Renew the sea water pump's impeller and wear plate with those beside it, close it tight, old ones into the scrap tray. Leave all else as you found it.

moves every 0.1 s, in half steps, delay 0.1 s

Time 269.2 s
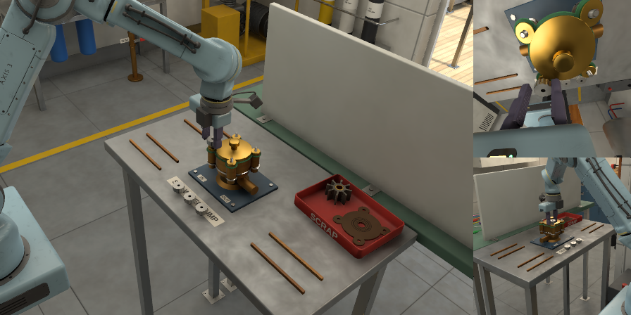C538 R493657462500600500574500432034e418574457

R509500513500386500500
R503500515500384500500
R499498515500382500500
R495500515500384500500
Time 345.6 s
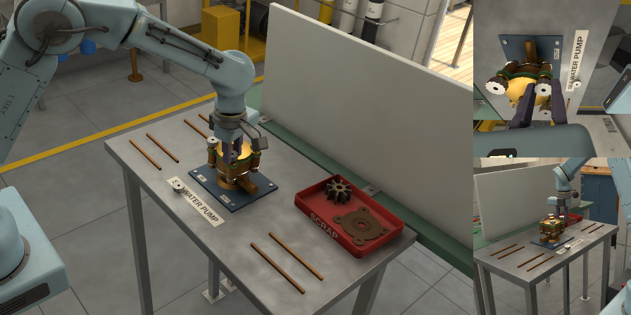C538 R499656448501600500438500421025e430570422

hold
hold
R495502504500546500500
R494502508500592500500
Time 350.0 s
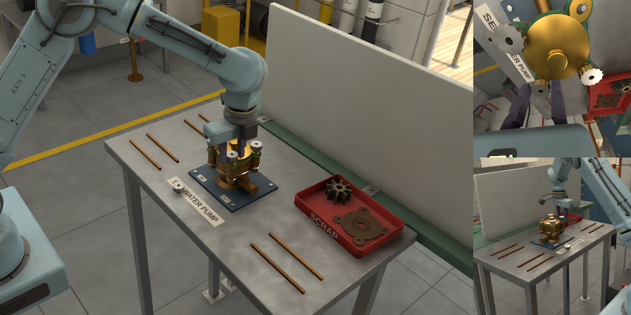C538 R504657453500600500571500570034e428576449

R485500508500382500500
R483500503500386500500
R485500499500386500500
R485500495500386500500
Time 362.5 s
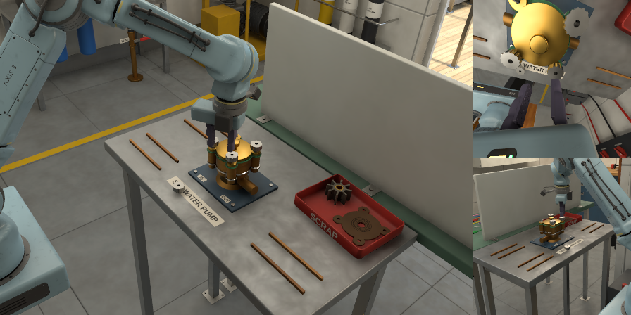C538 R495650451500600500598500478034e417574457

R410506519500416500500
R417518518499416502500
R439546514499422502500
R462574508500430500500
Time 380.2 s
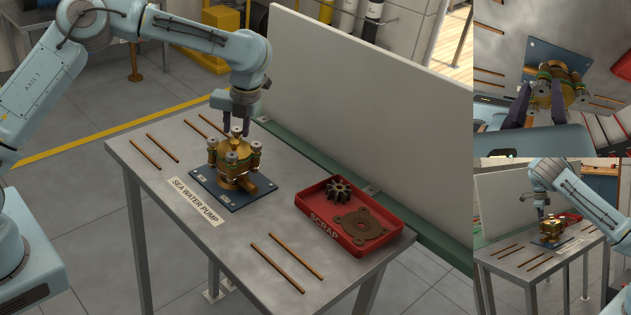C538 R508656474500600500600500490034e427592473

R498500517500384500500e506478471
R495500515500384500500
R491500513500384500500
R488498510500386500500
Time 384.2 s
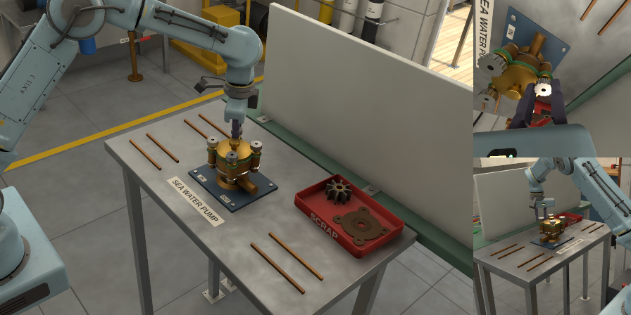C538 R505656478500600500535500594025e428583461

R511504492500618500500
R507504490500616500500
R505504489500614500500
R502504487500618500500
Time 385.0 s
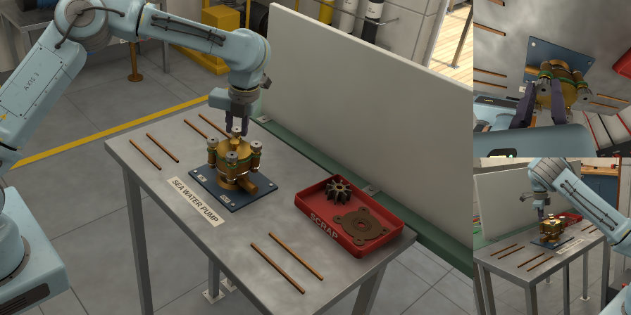C538 R506656473500600500584500446025e425596478

R489504490499616502500
R489504495499592502500
R495504497498546499500
R498504499498512499510
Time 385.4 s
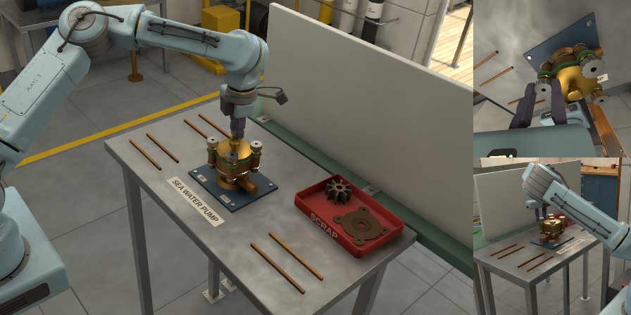C538 R505656472500600500534500406025e424602484

R498504499500502500509
hold
hold
R504500502500476500500
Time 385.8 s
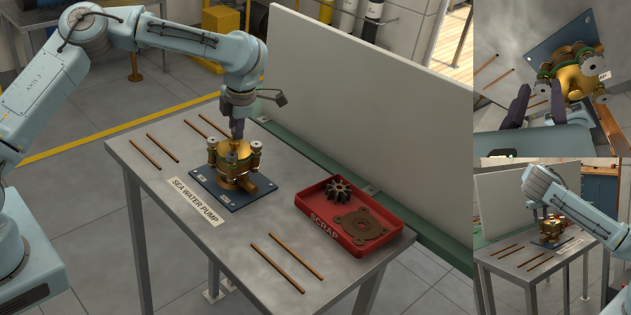C538 R505657472500600500533500406035e424603484

R511500501500430500500
R514500503500396500500
R512498508500384500500
R509498513500382500500
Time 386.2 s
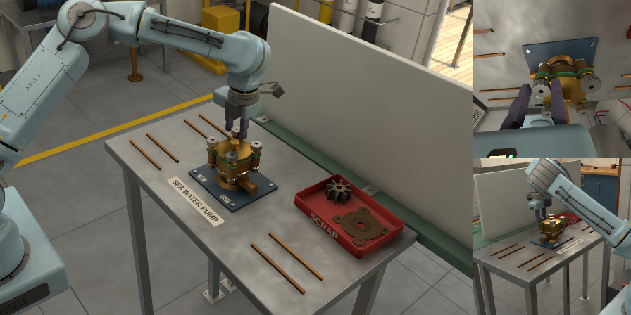C538 R507657473500600500585500448034e426596477

R505498516500384500500
R501500516500386500500e506476470
R496500516500382500500e506478471
R495500515500384500500
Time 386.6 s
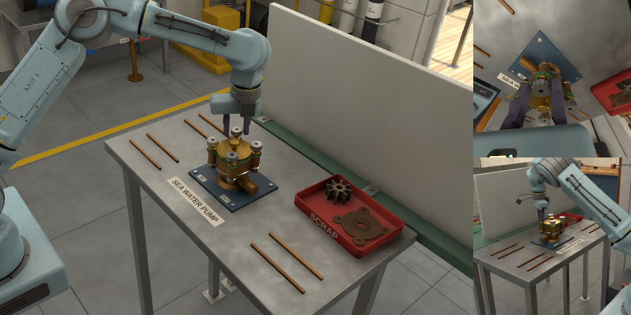C538 R507657476500600500594500535034e428590469

R492498512500386500500
R487500512500384500500
R485500508500384500500
R485500503500386500500
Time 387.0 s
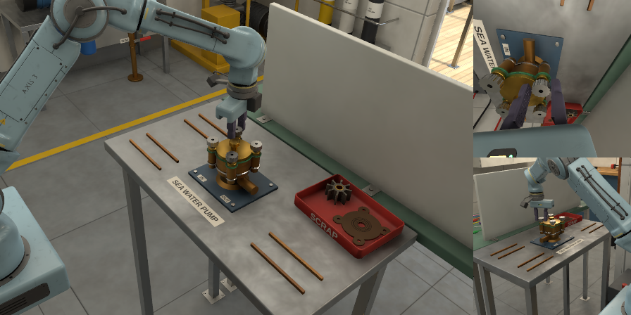C538 R505657479500600500533500594034e428584462

R484498501500382500500
R483500498500384500500
R485500495500384500500
R487500491500386500500e502482470
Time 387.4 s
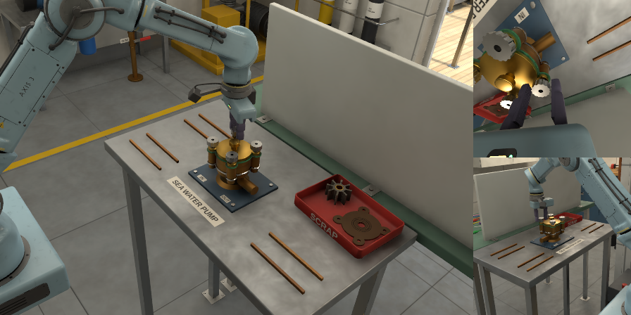C538 R501657478500600500446500584034e429579453

R490500488500388500500
R491500487500390500500
R497500485500392500500
R498498486500394500500
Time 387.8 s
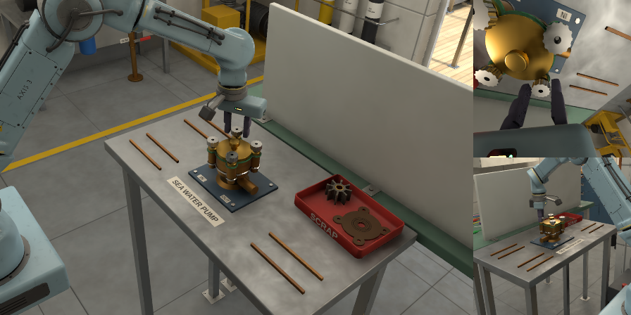C538 R500657475500600500401500516034e430576446

R501500485500394500500
R505500485500396500496
R510500489500394500500
R513500493500394500485
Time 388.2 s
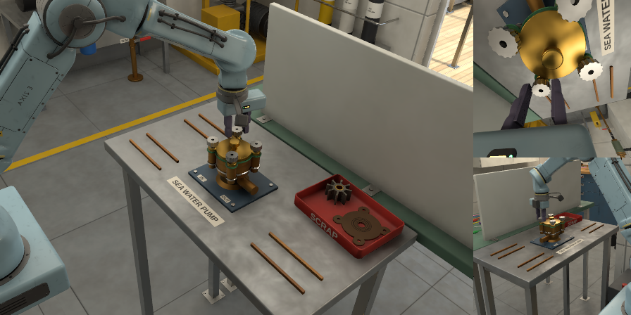C538 R501657473500600499421500439030e433575439

R509500496500426500500
R503500499502470501500
R500500500
hold
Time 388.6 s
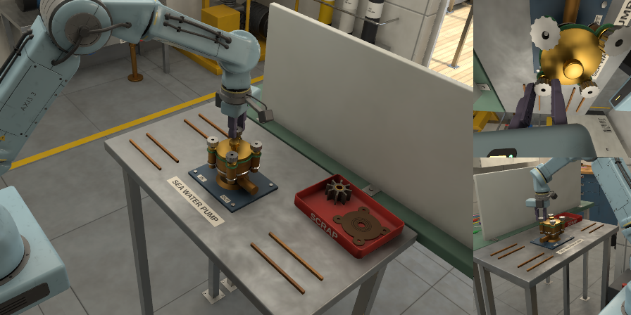C538 R502657472500600500446500416025e435576436

R498500499500502500490
hold
hold
R496500503500546500500
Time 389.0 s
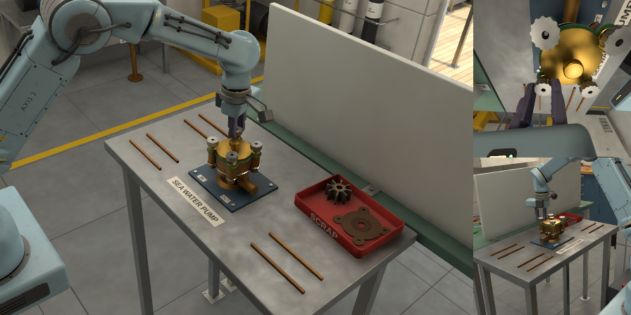C538 R502657472500600500445500416025e435576436

R492502507500590500500e483498529
R493502510500604500500
R495502511500606500500
R498502513500606500500
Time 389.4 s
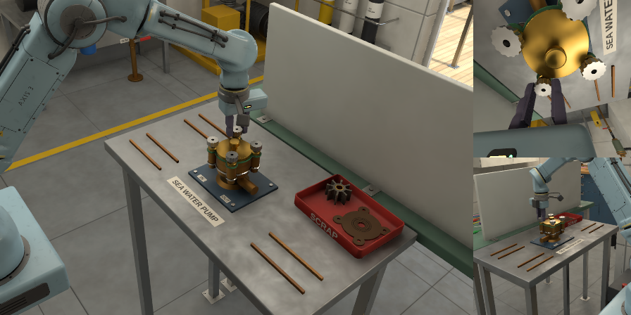C538 R501657474500600500403500476025e432576442

R501502512500610500500
R503502513500610500500
R505502512500612500500
R506502510499612502500
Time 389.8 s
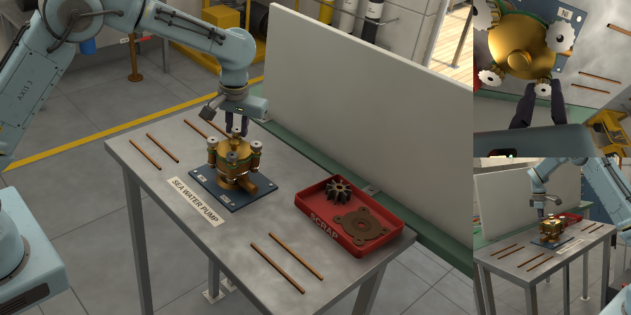C538 R501657477500600500418500557025e430577449

R510502507499612502500
R511502505500616500500e493520544
R512502504500616500500
R512502499500618500500
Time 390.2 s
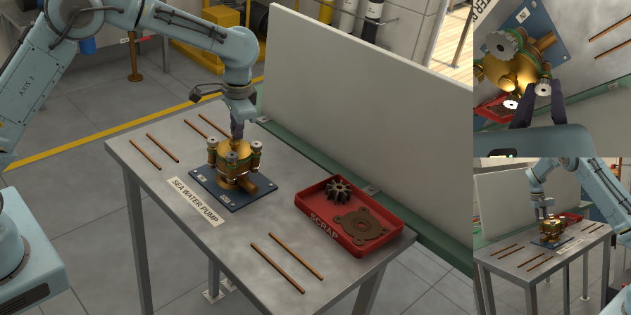C538 R503657478500600500491500600025e428581458

R513502497500616500500
R512502495500616500500
R509502491500616500500
R507502490500616500500
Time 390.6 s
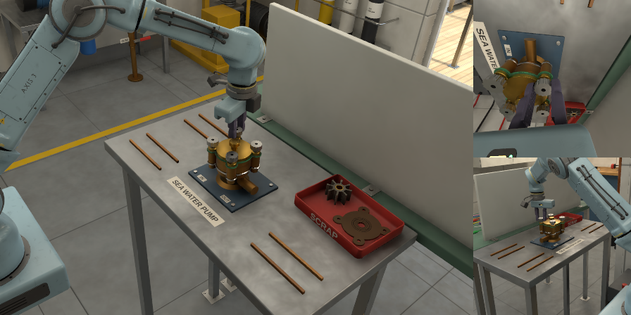C538 R506657477500600500572500570025e427586465

R505502489500618500500e495530540
R502502487500616500500e494532542
R500502487500616500500
R497502487500616500500
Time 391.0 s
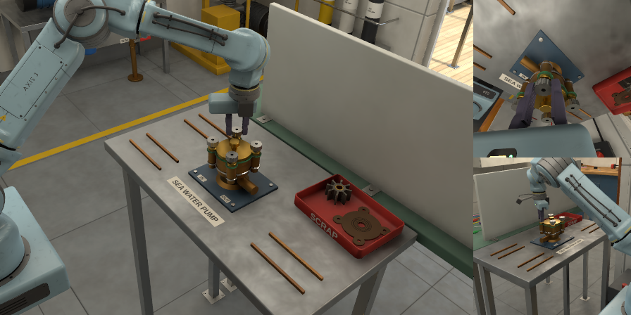C538 R507657475500600500599500487025e426592474

R495504488500616500500
R492504489500616500500
R488504492500616500500
R489502495500594500500
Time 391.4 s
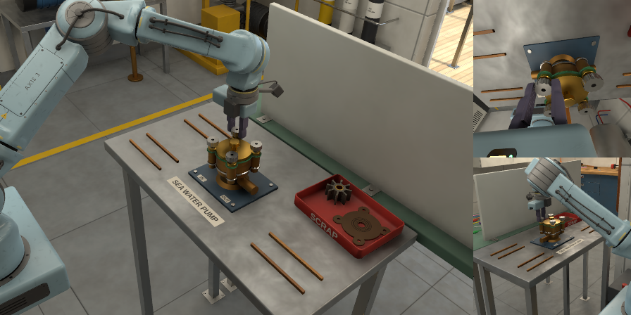C538 R505657472500600500552500415025e424600482

R495502497500546500500e498524521
R498502499500514500510
R500502500500500500509
hold
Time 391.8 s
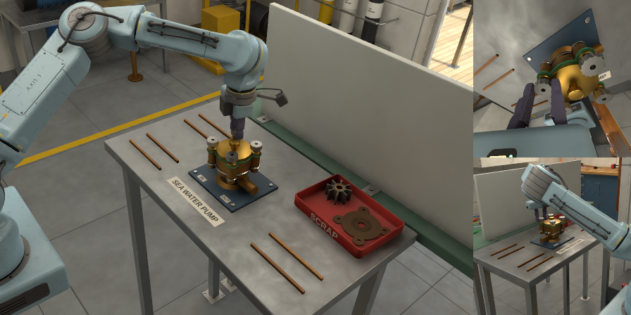C538 R505657472500600500533500406034e424603484

R499502502
R502502501500478500500
R509500500500432500500
R514500503500396500500
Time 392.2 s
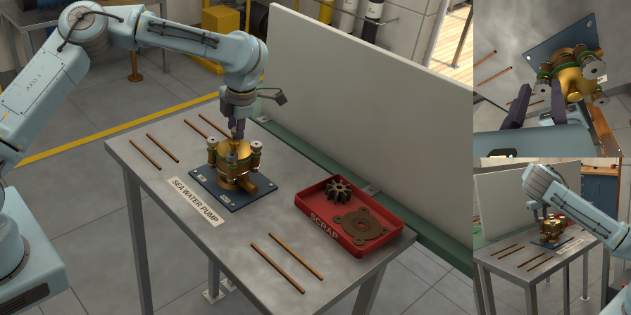C538 R506657472500600500555500416034e425600482

R513498509500384500500
R509498513500384500500
R505500516500384500500
R501500516499384502500
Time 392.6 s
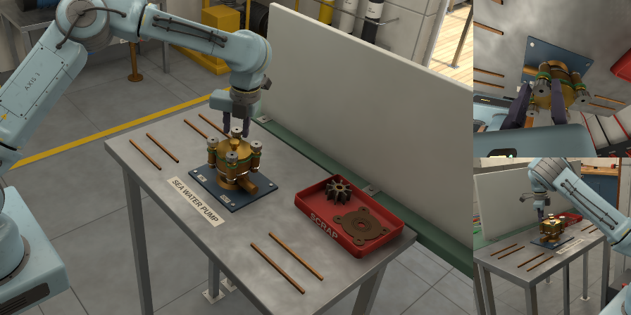C538 R508657475500600500600500501034e427592473

R496498516499384502500
R493500514500382500500e504478471
R491500513500384500500e501478471
R487500512500384500500e502476470
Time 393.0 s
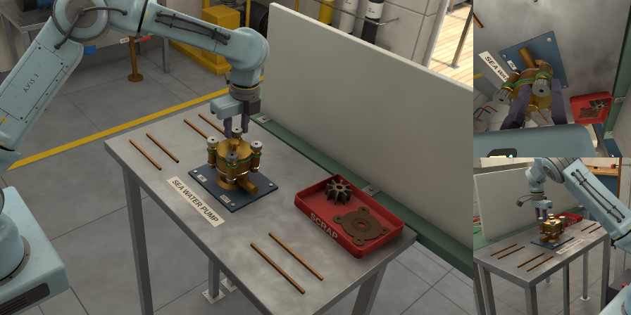C538 R506657478500600499570500572034e428587466

R487498507500384500500
R485500503500384500500
R484500501500386500500
R483500498500386500500
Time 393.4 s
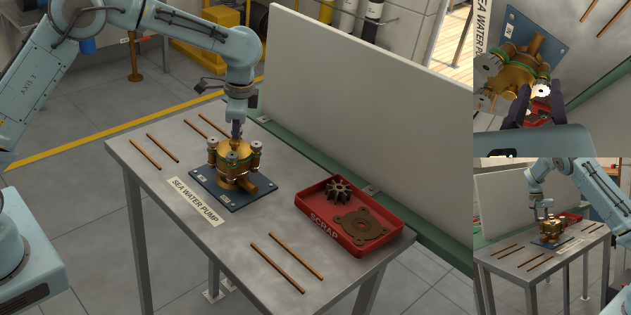C538 R503657479500600500489500599034e428581458

R485500495500384500500
R487500491499384502500
R490498488500386500500
R491498487500388500500
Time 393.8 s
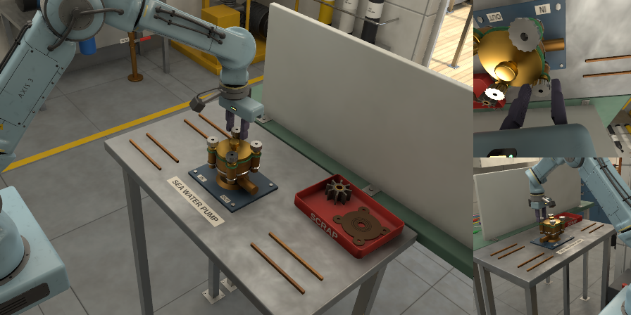C538 R500657477500600500416500554034e429577449

R495500484500392500500
R498500486500394500500e507494472
R501500485500396500500e508496475
R505500487500396500496
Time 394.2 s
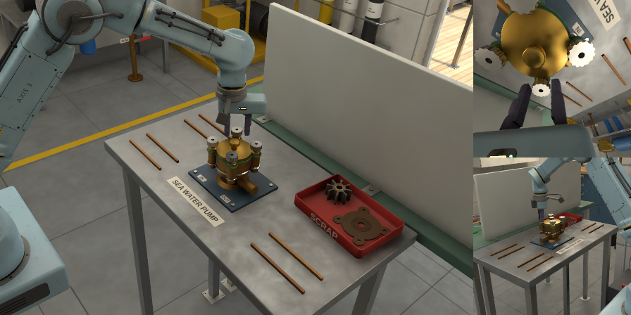C538 R500657474500600499403500475034e431575442

R510500489500396500500
R513500493500396500484
R509500496502428501500
R504500497502468501500
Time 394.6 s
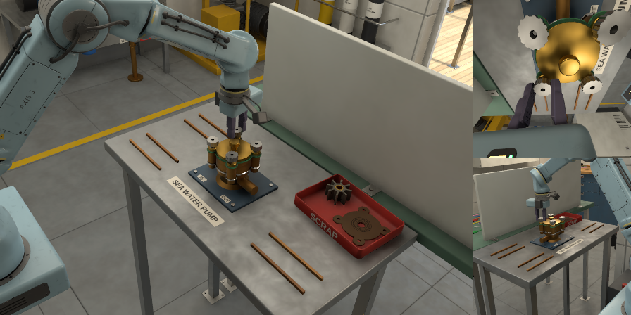C538 R502657472500600500443500418026e435576437

hold
hold
R500500500500502500490
hold
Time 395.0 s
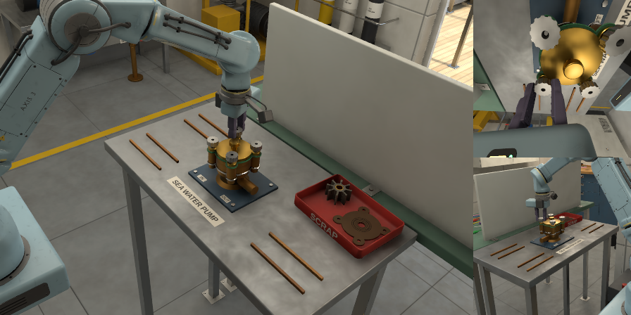C538 R502657472500600500445500416025e435576436

hold
R496500503500544500500
R495502506500590500500
R493502510500608500500
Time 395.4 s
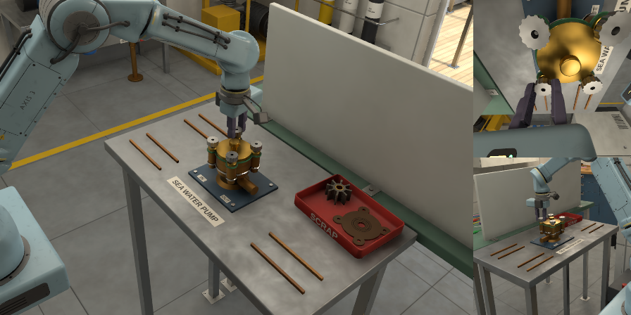C538 R501657473500600500420500440025e434576439

R497502510500606500500
R499502511500604500500
R501502512500606500500
R504502511499608502500
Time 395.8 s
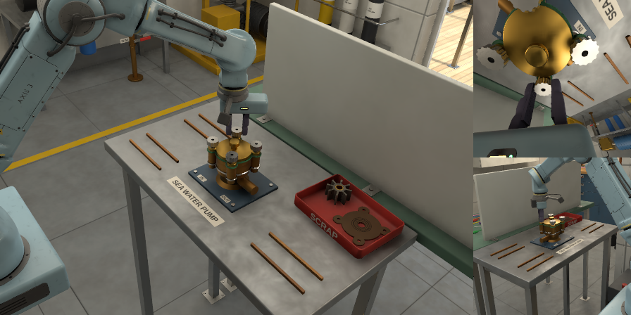C538 R501657475500600500401500515025e431576445

R504502509499612502500e490512542
R507502508499612502500
R508502506499612502500
R509502505500612500500
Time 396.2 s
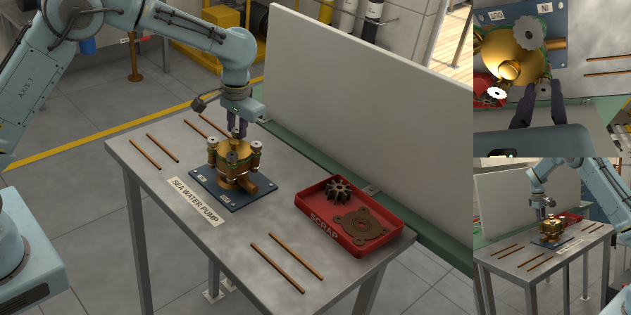C538 R502657478500600500447500585025e429579453

R510502503500610500500
R511502501499612502500
R510502498499612502500
R509502496500614500500
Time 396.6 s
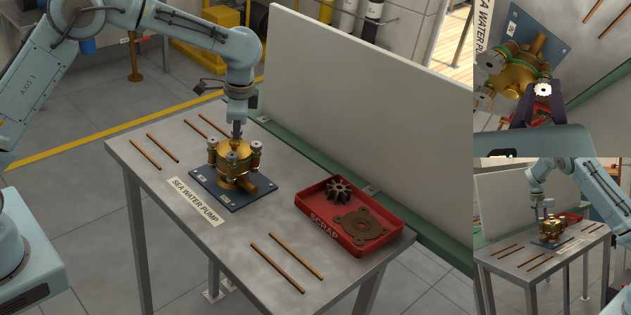C538 R505657478500600500528500596025e428583461

R508502493500612500500e496524538
R506502492500612500500e495526540
R505502489500614500500e495526536
R504502488500612500500e495526536
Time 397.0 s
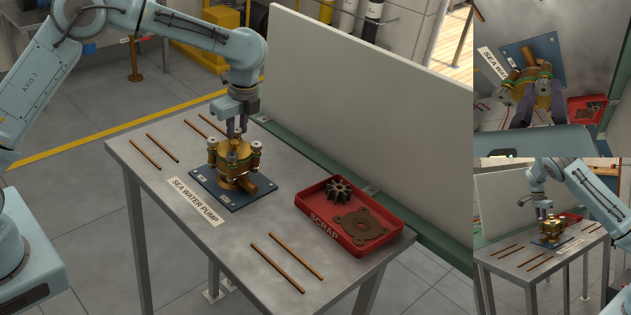C538 R507657476500600500591500542025e427588468

R501502489500612500500
R498502490500600500500
R497502492500588500500
R496502494500564500500
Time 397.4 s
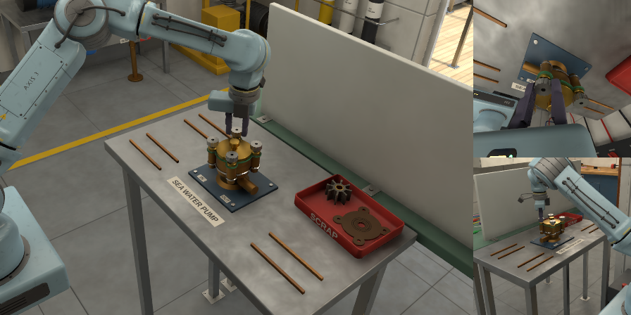C538 R507657474500600500595500468025e426593475

R497502496500546500500
R498502499500526500500
hold
R500502500500504500500
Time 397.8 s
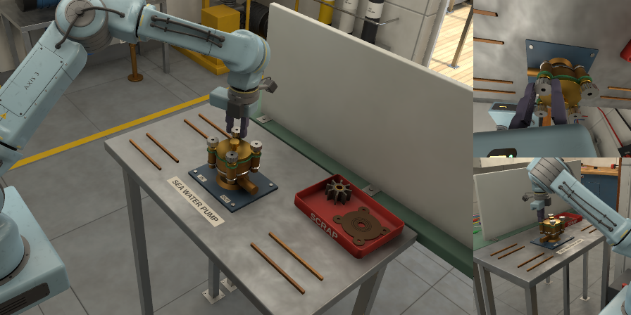C538 R506657473500600500586500448025e425595477

hold
hold
R499502502500502500510
R499502502500502500509
hold
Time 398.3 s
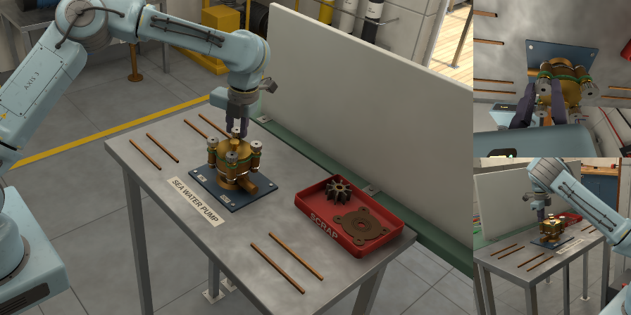C538 R506657473500600500585500447029e425595477

hold
hold
hold
R501484498
R504462497500498500500
